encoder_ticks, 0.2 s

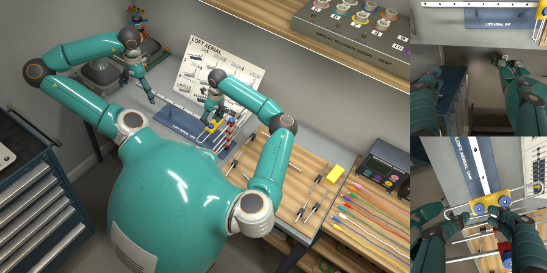R joints 107 13 -70 79 92 -92 100, 394 145 178, -1 1 -100, 98 -21 -1, 31, tips 0 -24 146, 12 24 146, -12 24 147. L joints 93 130 -51 135 -50 100 -55, 215 377 333, 0 0 -100, 0 -100 0, 126, tips 0 75 145, 12 -74 147, -12 -74 147. Torso joints 466. Base. Camera -361 -315 1186, 52 34 -78, 60 -80 6
3261,2191,1250,2945,3094,996,3191,31,0,-24,146,12,24,146,-12,24,147,3110,3527,1468,3587,1478,3181,1423,126,0,75,145,12,-74,147,-12,-74,147,466,0,0,2048

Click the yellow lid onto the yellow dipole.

3276,2212,1270,2954,3111,972,3169,48,0,-33,146,12,33,146,-12,33,147,3110,3527,1469,3587,1478,3181,1424,126,0,75,145,12,-74,147,-12,-74,147,466,0,0,2048
